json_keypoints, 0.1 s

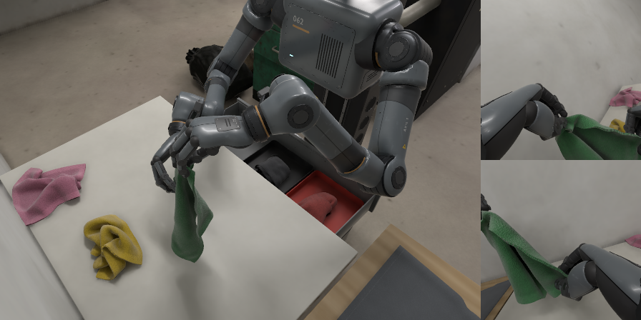R 627 12 291, 24 84 -49, 97 -24 6, 0, tips 17 43 121, 24 56 124, 6 56 124, -13 51 121. L 648 107 472, 46 -27 -84, -73 43 -54, 0, tips 18 -45 121, 25 -61 125, 6 -58 125, -13 -53 121. Base. Camera 872 490 953, -46 -49 -74, -73 69 0
{"right": {"points": [598.5, -88.9, 349.4, 617.8, 14.1, 290.2, 637.1, 9.2, 291.4], "thumb": [16.7, 43.4, 121.3], "index": [24.3, 55.5, 124.5], "middle": [5.6, 56.1, 123.8], "ring": [-12.9, 50.6, 121.1]}, "left": {"points": [592.2, 139.5, 573.0, 640.2, 111.0, 466.3, 654.8, 102.5, 477.0], "thumb": [18.3, -45.3, 120.7], "index": [24.7, -60.8, 125.4], "middle": [5.6, -57.8, 124.7], "ring": [-13.1, -53.2, 120.9]}, "base": [0.0, 0.0, 0.000]}

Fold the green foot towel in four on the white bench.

{"right": {"points": [605.9, -106.1, 370.4, 621.4, -10.2, 299.2, 640.9, -14.1, 301.1], "thumb": [20.9, 67.6, 109.0], "index": [23.3, 38.1, 116.4], "middle": [5.6, 48.7, 120.5], "ring": [-13.0, 50.5, 121.1]}, "left": {"points": [597.5, 135.3, 570.3, 643.0, 108.2, 462.2, 657.9, 99.7, 472.4], "thumb": [20.6, -67.6, 108.8], "index": [22.7, -40.6, 117.2], "middle": [5.6, -48.9, 120.4], "ring": [-13.2, -53.1, 120.9]}}
